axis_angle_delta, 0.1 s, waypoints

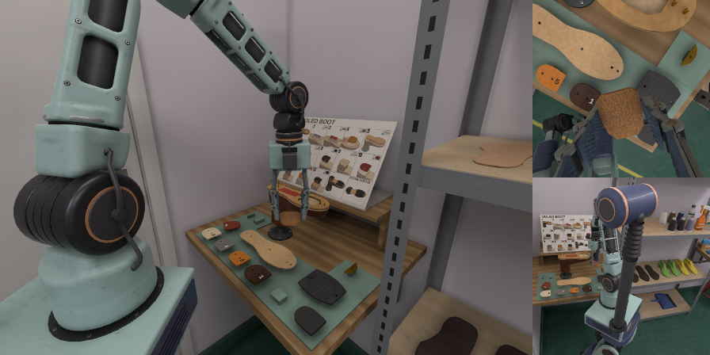R 328 -271 1001, 1 -1 -100, 3 -100 1, 55. Base. Camera -234 -275 1284, 94 11 -32, 10 -99 -4

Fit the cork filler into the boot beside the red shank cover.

position: 8.9 -3.5 3.5; rotation: 0.00 0.01 1.00 24.9; gripper: 4.7
base: 0.0 -0.1 0.0
